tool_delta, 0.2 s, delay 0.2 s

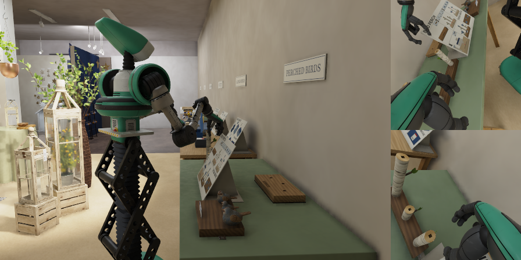R 116 256 1739, 0 100 -2, 83 1 55, 50, tips 15 14 124, 24 79 125, 6 79 125, -10 40 66, -21 39 60. L -131 304 1991, 0 100 0, -62 0 79, 50, tips 15 -14 124, 24 -79 125, 6 -79 125, -10 -41 66, -22 -39 60. Base. Camera 1309, 0 13 99, 100 0 0

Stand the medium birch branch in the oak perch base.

R524503578499501501499t500501500i500499500m500500500r500500500l500500500 L500499500500500500499t500500500i500500499m500501500r500500500l500500500 B500500500
